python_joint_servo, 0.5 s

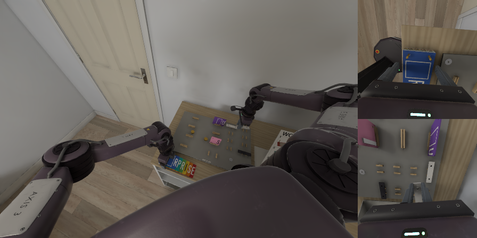R joints 85 84 -118 76 -57 7 31, 361 -596 101, 0 -1 -100, 80 -60 1, 19. L joints 68 -5 -108 70 -67 -15 28, 382 -89 41, -1 0 -100, 68 -74 0, 96. Torso joints 898. Base. Head -26 52. Camera 123 -38 753, 56 -27 -79, -44 -90 0
right.servo_j([1.484, 1.458, -2.057, 1.324, -1.001, 0.115, 0.544])
right.gripper.move(0.019)
left.servo_j([1.191, -0.096, -1.889, 1.221, -1.177, -0.256, 0.496])
left.gripper.move(0.096)
torso.move(0.898)
base.move(0.000, 0.000, 0.000)
head.move(-0.450, 0.899)

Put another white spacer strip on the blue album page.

right.servo_j([1.503, 1.482, -1.984, 1.800, -1.099, -0.115, 0.554])
right.gripper.move(0.000)
left.servo_j([1.253, -0.048, -1.833, 1.327, -1.212, -0.260, 0.520])
torso.move(0.900)
